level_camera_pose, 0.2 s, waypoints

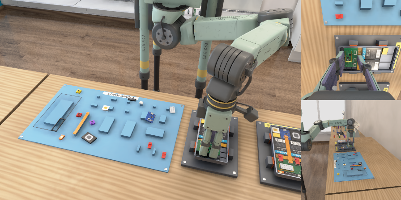R 155 519 422, -1 100 1, 26 0 96, 37. Camera 1433, 0 66 75, 100 0 0
R539630355499600501526500596037

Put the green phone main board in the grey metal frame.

R539630355499600501526500596042
